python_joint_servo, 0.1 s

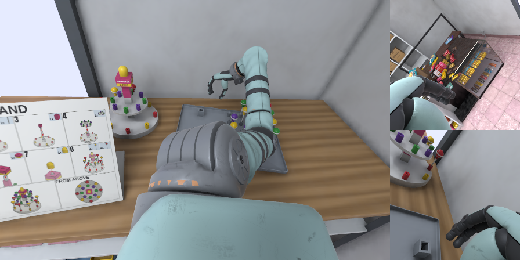R joints -32 41 94 77 106 -113 -3, -19 -749 138, 8 3 -100, 83 -56 5, 33, tips 12 16 105, 20 62 106, 5 62 106. L joints 106 93 -55 112 135 -113 84, 415 292 456, 1 0 -100, -100 0 -1, 81, tips 13 10 103, 18 -89 104, 3 -90 105. Torso joints 281. Base. Head -85 44. Camera 42 -83 564, 1 -72 -69, -99 -9 9
right.servo_j([-0.553, 0.716, 1.636, 1.348, 1.851, -1.969, -0.056])
right.gripper.move(0.033)
right.move_thumb(0.012, 0.016, 0.105)
right.move_index(0.020, 0.062, 0.106)
right.move_middle(0.005, 0.062, 0.106)
left.servo_j([1.853, 1.627, -0.966, 1.958, 2.351, -1.976, 1.468])
left.gripper.move(0.081)
left.move_thumb(0.013, 0.010, 0.103)
left.move_index(0.018, -0.089, 0.104)
left.move_middle(0.003, -0.090, 0.105)
torso.move(0.281)
base.move(0.000, 0.000, 0.000)
head.move(-1.480, 0.760)

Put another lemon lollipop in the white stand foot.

right.servo_j([-0.618, 0.685, 1.704, 1.304, 1.875, -2.000, -0.128])
right.move_thumb(0.013, 0.016, 0.105)
